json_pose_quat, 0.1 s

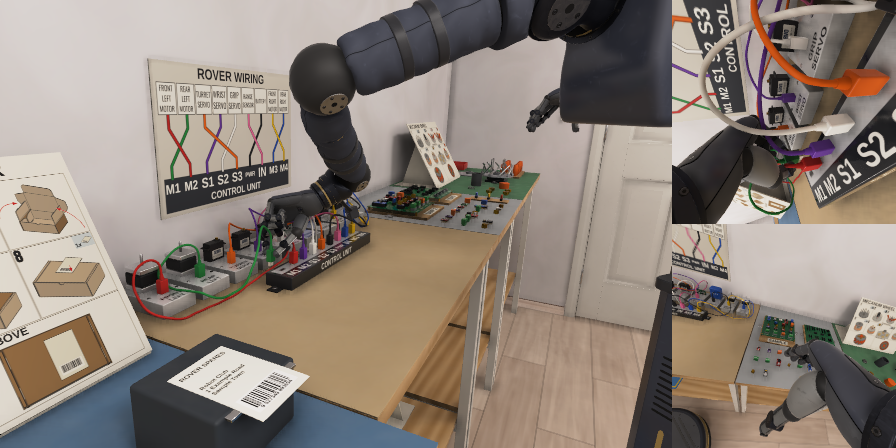R 466 -274 290, -13 32 -94, 92 39 0, 96, tips 15 -12 123, 21 106 124, 4 106 125, -13 107 122, -28 104 102. L 376 535 60, -46 58 -67, -77 -63 -2, 2, tips 16 -34 124, 16 -57 125, 7 -45 65, -10 -42 57, -22 -41 52. Base. Camera -440 760 335, 88 -39 -25, -40 -92 2
{"right": {"position": [0.466, -0.274, 0.290], "rotation": [0.144, -0.544, -0.821, -0.097], "gripper": 0.096, "thumb": [0.015, -0.012, 0.123], "index": [0.021, 0.106, 0.124], "middle": [0.004, 0.106, 0.125], "ring": [-0.013, 0.107, 0.122], "little": [-0.028, 0.104, 0.102]}, "left": {"position": [0.376, 0.535, 0.060], "rotation": [0.181, -0.828, 0.388, 0.362], "gripper": 0.002, "thumb": [0.016, -0.034, 0.124], "index": [0.016, -0.057, 0.125], "middle": [0.007, -0.045, 0.065], "ring": [-0.010, -0.042, 0.057], "little": [-0.022, -0.041, 0.052]}, "base": [0.000, 0.000, 0.000]}

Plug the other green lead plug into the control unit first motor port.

{"left": {"position": [0.376, 0.535, 0.069], "rotation": [0.182, -0.828, 0.388, 0.361], "gripper": 0.000, "thumb": [0.016, -0.040, 0.122], "index": [0.017, -0.052, 0.124], "ring": [-0.010, -0.042, 0.058], "little": [-0.021, -0.041, 0.053]}}
